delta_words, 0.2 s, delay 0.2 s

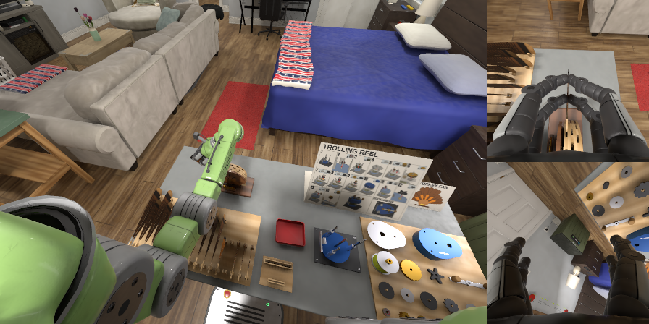R 772 541 -88, 64 77 -2, -50 44 75, 126, tips 18 -74 147, 18 74 147, -18 74 147, -18 -74 147. L -202 645 528, -63 76 14, 21 0 98, 0, tips 19 5 145, 18 -6 146, -18 -6 145, -18 5 145. Base. Head 12 52. Camera 817, 0 79 62, 100 0 0

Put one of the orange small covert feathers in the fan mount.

R right 0t500500500i500500500m500500500r500500500 L right 8 down 5 near 1 tipaway 0t500470479i500543462m500542464r500457463 B500500500 E500500
